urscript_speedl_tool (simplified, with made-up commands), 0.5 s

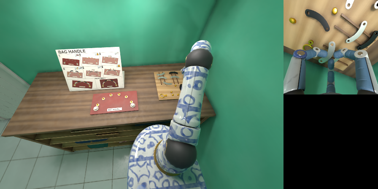R 359 652 616, -1 100 0, -10 0 100, 17, tips 0 -18 133, 14 9 131, -13 9 132. Base. Head -6 56. Camera 711, 0 82 57, 100 0 0

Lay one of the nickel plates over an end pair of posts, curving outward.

speedl(in_tool([0.219, -0.040, -0.012, 0.00, -0.01, -0.23]), a=5)
rq_move(251)
set_thumb([0.000, 0.000, 0.000])
set_index([0.000, 0.000, 0.000])
set_middle([0.000, 0.000, 0.000])
set_base([0.000, 0.000, 0.000])
set_head([0.00, 0.00])
